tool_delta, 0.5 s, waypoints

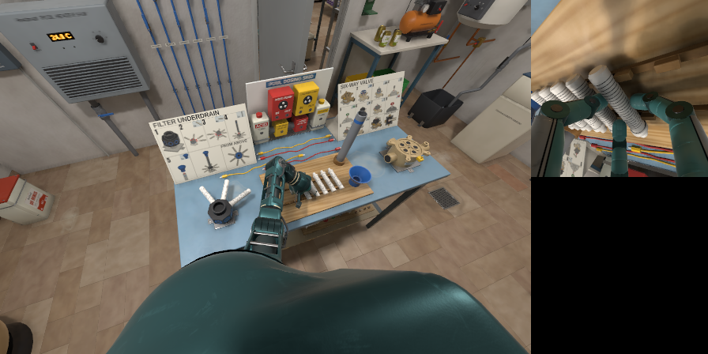R 182 748 461, 38 87 32, -77 10 63, 32, tips 0 -25 152, 20 12 153, -21 12 152. Base. Head -26 55. Camera 1639, 0 82 57, 100 0 0

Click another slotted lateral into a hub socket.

R497498504499500499468t500524489i472483482m527484484 B500500500
